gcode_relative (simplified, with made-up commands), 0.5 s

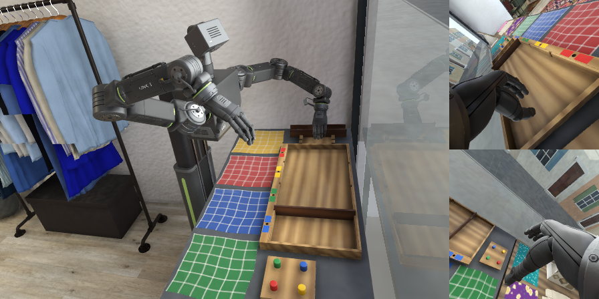R 361 -439 473, 0 0 -100, 100 0 0, 81, tips 13 -10 103, 18 89 104, 3 90 105, -11 90 102, -24 88 86. L 433 262 106, 0 -1 -100, -5 100 -1, 28, tips 13 -19 105, 18 -59 105, 3 -60 105, -11 -60 102, -23 -62 92. Base. Camera 692 -1072 844, -43 75 -49, 90 42 -15

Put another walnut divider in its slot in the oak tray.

T1 G91 G1 X0.0 Y0.3 Z0.1
T2 G91 G1 X-12.6 Y73.9 Z-0.4 A0.0 B0.0 C0.0 S27.7
